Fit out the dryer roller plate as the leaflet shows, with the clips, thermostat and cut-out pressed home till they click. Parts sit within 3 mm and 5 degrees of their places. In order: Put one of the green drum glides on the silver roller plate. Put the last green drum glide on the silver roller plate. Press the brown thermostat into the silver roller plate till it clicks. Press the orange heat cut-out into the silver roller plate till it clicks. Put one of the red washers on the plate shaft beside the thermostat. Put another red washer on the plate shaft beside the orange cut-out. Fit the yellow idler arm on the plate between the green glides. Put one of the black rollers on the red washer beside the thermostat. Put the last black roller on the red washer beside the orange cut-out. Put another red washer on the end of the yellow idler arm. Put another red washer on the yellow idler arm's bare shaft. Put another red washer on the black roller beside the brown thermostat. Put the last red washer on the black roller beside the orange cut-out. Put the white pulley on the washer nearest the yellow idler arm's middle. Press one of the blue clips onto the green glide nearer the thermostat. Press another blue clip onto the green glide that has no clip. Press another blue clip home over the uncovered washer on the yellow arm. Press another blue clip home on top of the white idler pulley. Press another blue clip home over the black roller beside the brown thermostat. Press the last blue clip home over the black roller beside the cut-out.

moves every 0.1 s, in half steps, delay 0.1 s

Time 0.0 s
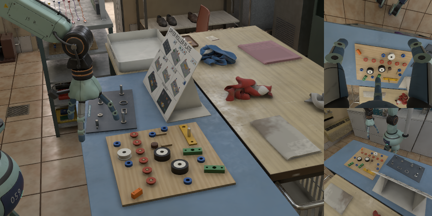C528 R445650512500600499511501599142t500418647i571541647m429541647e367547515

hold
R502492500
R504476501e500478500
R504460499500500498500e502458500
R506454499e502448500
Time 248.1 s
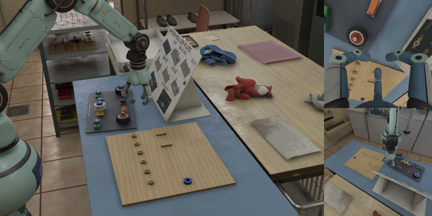C528 R475683604500600500599500515039t500473633i524513632m477514632e421565565

R539500403
R542500402
R542500402500500500500
R541500404
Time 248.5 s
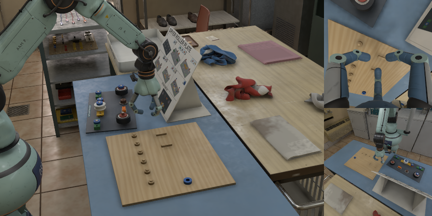C528 R484683582500600500599500516039t500473633i524513632m477514632e425563554

R541500404
R542500402
R542500402
R542500402498498499500
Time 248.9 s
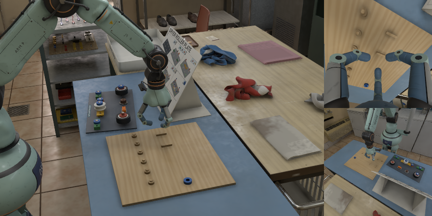C528 R495683558500600501599500516039t500473633i524513632m477514632e430563541

R541502404
R541502404
R542504402
R542508402
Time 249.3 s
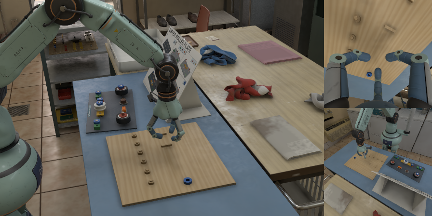C528 R504684536500600500599500516039t500473633i524513632m477514632e435567531

R542514406
R541522408
R538534413
R533544422
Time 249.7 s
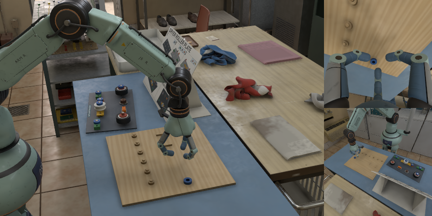C528 R512687517499600500599501516039t500473633i524513632m477514632e440573523

R523550447
R512548470
R504536489
R501522498
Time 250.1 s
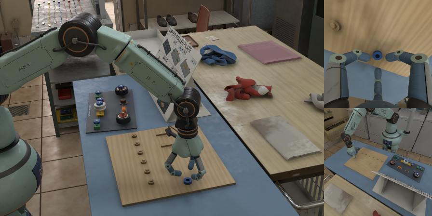C528 R516699507499600500599501516039t500473633i524513632m477514632e446584516

R500512500
R500508500
hold
hold
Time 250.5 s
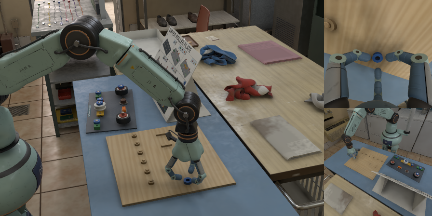C528 R516700507500600500599500516039t500473633i524513632m477514632e447585516

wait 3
R499502502
R497506501500498500500
R497510501
R498510499
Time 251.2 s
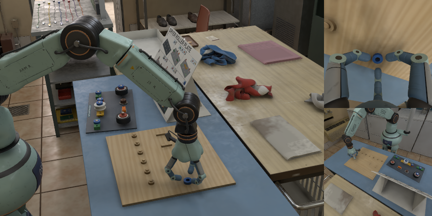C528 R516701507500600500599500517039t500473633i524513632m477514632e447585516

R500508500
R500508500
R500506500
hold
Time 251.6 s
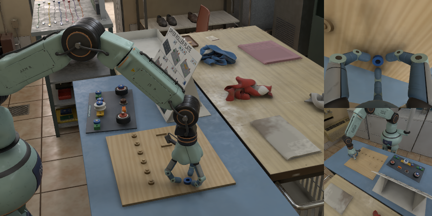C528 R516703507500600500599500517039t500473633i524513632m477514632e448586516

hold
Rt500506500i496498500m504498500
hold
Rt500505500i496498500m504498500
Rt500503500i496498500m504498500
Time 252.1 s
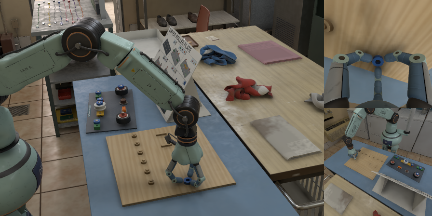C528 R516703507500600500599500517031t500478633i521512632m480512632e448586516

Rt500502500i496498500m504498500
Rt500503500i496498500m504498500
Rt500503500i496498500m504497500
Rt500504500i496498500m504497500
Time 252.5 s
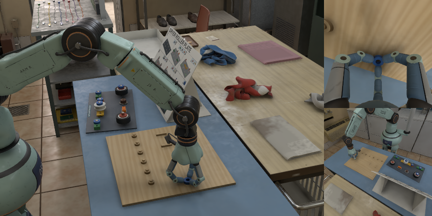C528 R516703507500600500599500517022t500481633i516510633m484510633e448586516

Rt500501498i498499498m502498498
Rt500502498i496497497m504498497
R500498500
R499484502
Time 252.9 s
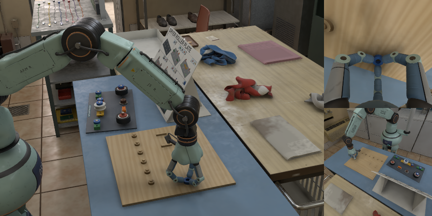C528 R516703507500600500599500517021t500481632i516509632m484509632e448586516

R497464505t500502498i496498497m504498497
R487444523t500503498i495497497m505498497
R475432541i494497496m506498496
R461440561t500504498m507497496
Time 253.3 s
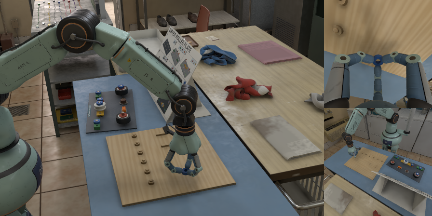C528 R514694511500600500599500517021t500481632i516509632m484509632e445580518

R452454576t500505497i493496495
R449468586i492496495m508496495
R448478588502502501500t500506497i491495495m509496495
R448488588t500506496i491495494m510496494
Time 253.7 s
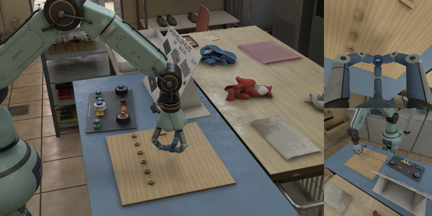C528 R503684528500600500599500517021t500481632i516509632m484508632e436567526

R445494588t500507496i490494494
R444498590
R444498590499502502500
R445500588
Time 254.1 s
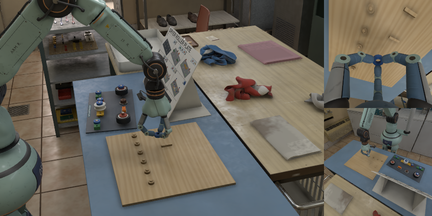C528 R491683547501600500599500516020t500481632i516509632m485509632e429561535

R447500589502502501500t500505497i492495495m509496495
R445500588t500504497i493496495m508497495
R445500588m507497496
R447502589t500505497i492495495m508497495
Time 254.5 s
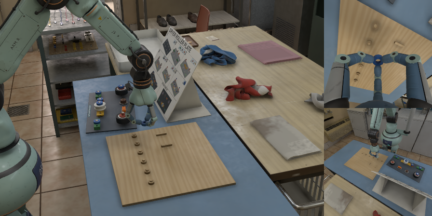C528 R479683567501600500599500515020t500481632i516509632m485509632e422557545

R447502589t500504498i493496496m507497496
R446502591502502501500t500505497i492495495m508497495
R445504588t500504498i493496496m507497496
R446508587t500505497i492495494m508497495
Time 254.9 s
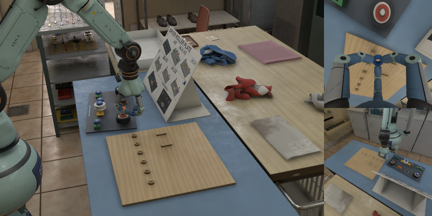C528 R467683587501600500599499514020t500481632i516509632m485509632e417556554

R452512581t500504498i493496495m507497496
R462516563
R473518544
R485518526m507498496
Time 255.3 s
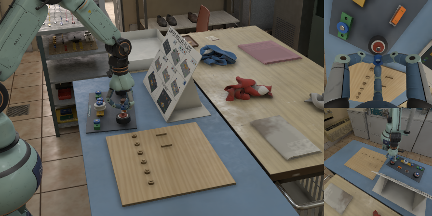C528 R457687604500600500599500514020t500481632i516509632m484508632e413559564

R494516510
R499512502
R500506500
hold
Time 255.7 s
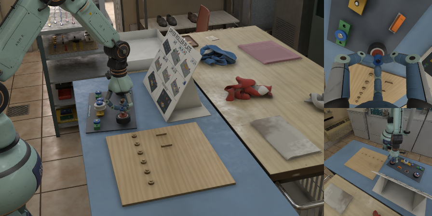C528 R456689606500600500599500514021t500481632i516509632m484509632e414560566

R500502500
hold
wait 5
R499502497
R498506496
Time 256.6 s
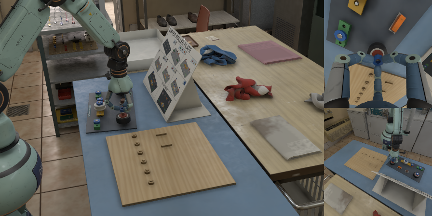C528 R456690606500600501599500514021t500481632i516509632m484509632e414561566

R499508497
R500510500
R500510500
R500510500
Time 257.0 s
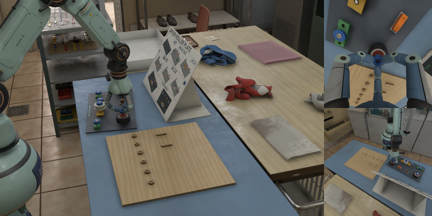C528 R456691605500600501599500514020t500481632i516509632m484509632e415561566

R500510500
R500510500
R500510500
R500510500
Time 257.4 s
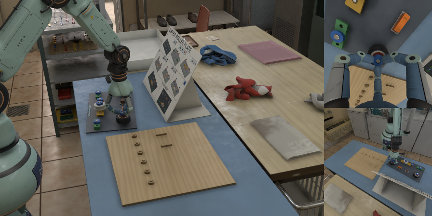C528 R456694605500600501599500514020t500481632i516509632m485509632e416562567

R500512500i493495495m508498495
R500516500t500505498i492495495m509497495
R500518500t500506497i491494494m510497494
R500522500i490494494m511496494
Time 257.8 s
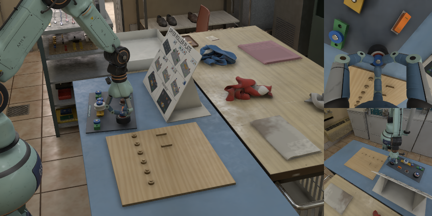C528 R456695605500600501599499514021t500481631i516509631m484509631e416563568

R500524500t500507497m510495495
R502500501
hold
hold
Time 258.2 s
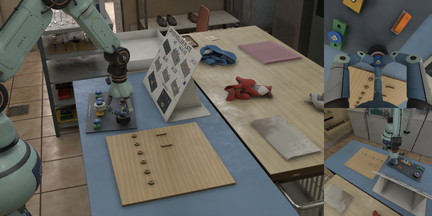C528 R456695605500600501599500514021t500481632i516509631m484508632e416563567

hold
hold
hold
R500500500
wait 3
Ri491495495m509495494
Rt500503499i496498498m504498498
Rt500499500i501500500m499500500
Rt500497500i502501500m498501500
Rt500495500i504503500m496503500
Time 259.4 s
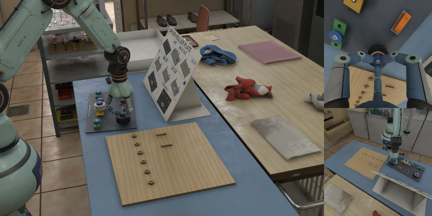C528 R456694605500600501599500514021t500481632i516509632m484508632e416563567

Rt500494500i505503500m494504500
Rt500497501i504503501m496503501
Rt500499500
hold
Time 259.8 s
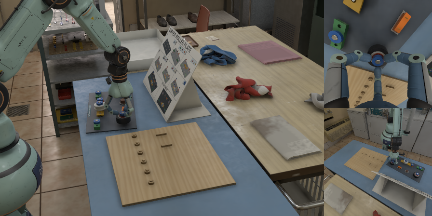C528 R456695605500600501599500514032t500475632i521511632m479512632e416563568

R500488500
R498472499t500498500i502501500m498501500
R496448495t500491504i512507508m488507508
R492422493t500484511i517510512m482510512
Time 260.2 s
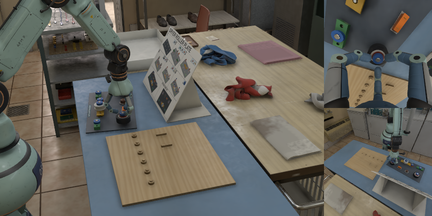C528 R456692605500600501599500514034t500475632i522513632m478512633e415561566

R485408487t500468513i529517512m470517512
R476406477t500466509i529517507m471517506
R464418466t500463503i530517502m470518502
R452434454i520512500m480512500
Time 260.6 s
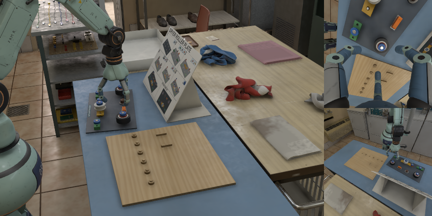C528 R452670601501600501599499514111t500438647i555532647m445532647e402548555

R452456454t500486499
R460478461
R471492470t500498500i501500500
R483496481
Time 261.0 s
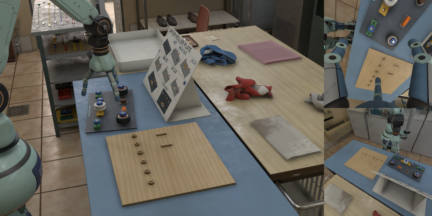C528 R443662593501600501599499514142t500418646i571541647m429541647e394542547

R490500490
R494500494
R497500498
hold
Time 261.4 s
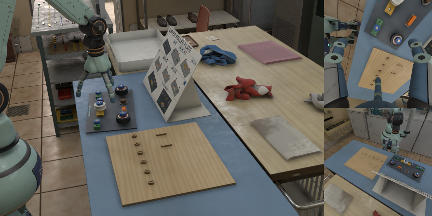C528 R440662590500600501599499514142t500417646i571541647m429541647e392541545

hold
hold
hold
hold
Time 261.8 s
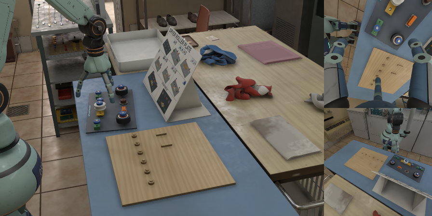C528 R440662590500600500599500514142t500417647i571541647m429541647e392541545

hold
hold
hold
hold
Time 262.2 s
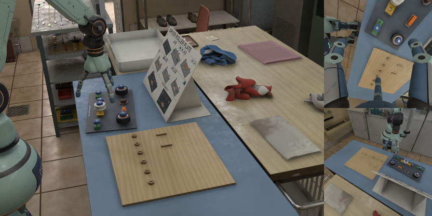C528 R440662590500600500599500514142t500417647i571541647m429541647e392541545

done
